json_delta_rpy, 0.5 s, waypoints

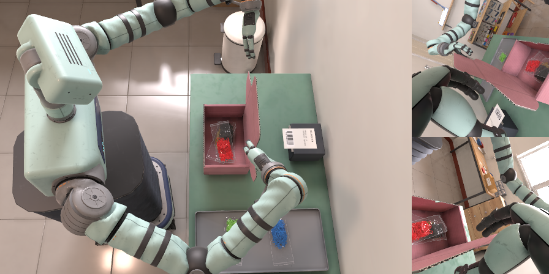R 530 -158 252, 19 32 -93, -41 89 22, 56, tips 13 5 104, 17 73 105, 4 73 105. L 603 197 279, 21 -30 -93, 33 92 -22, 55, tips 13 -6 105, 18 -73 105, 4 -74 105. Camera 323 -424 1152, 8 37 -93, 98 -19 1

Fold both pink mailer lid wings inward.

{"right": {"position": {"x": 0.6, "y": -1.0, "z": -0.5}, "thumb": {"thumb_x": 0.2, "thumb_y": 0.2, "thumb_z": -0.1}, "index": {"index_x": 0.1, "index_y": 0.5, "index_z": 0.1}}, "left": {"position": {"x": -13.8, "y": -75.5, "z": -25.3}, "rotation": {"roll": 0.1, "pitch": -0.6, "yaw": -24.8}, "grip": 0.69, "thumb": {"thumb_x": 0.1, "thumb_y": 0.1, "thumb_z": 0.0}, "index": {"index_x": 0.0, "index_y": 0.2, "index_z": 0.4}, "middle": {"middle_x": 0.0, "middle_y": -0.5, "middle_z": 0.0}}}
